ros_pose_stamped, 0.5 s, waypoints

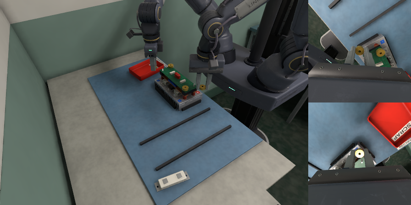R 464 -160 118, 0 0 -100, -62 -78 0, 22. L 391 75 122, 0 0 -100, 78 -62 0, 22. Base. Camera 804 458 551, -34 -65 -68, -85 52 -6
right_pose: {position: {x: 0.4644, y: -0.1596, z: 0.1177}, orientation: {x: 0.944, y: -0.331, z: -0.002, w: 0.002}}
right_gripper: {position: 0.0221}
left_pose: {position: {x: 0.3915, y: 0.0747, z: 0.1216}, orientation: {x: 0.901, y: 0.433, z: -0.001, w: 0.000}}
left_gripper: {position: 0.0221}
base: {forward: 0.0000, left: 0.0000, turn_left: 0.000}

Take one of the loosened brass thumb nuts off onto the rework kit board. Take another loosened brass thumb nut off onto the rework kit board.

right_pose: {position: {x: 0.4945, y: -0.1779, z: 0.0829}, orientation: {x: 0.677, y: -0.736, z: 0.001, w: 0.001}}
right_gripper: {position: 0.0001}
left_pose: {position: {x: 0.3916, y: 0.1162, z: 0.0887}, orientation: {x: 0.999, y: -0.048, z: 0.000, w: -0.001}}
left_gripper: {position: 0.0001}
base: {forward: 0.0000, left: -0.0001, turn_left: 0.000}
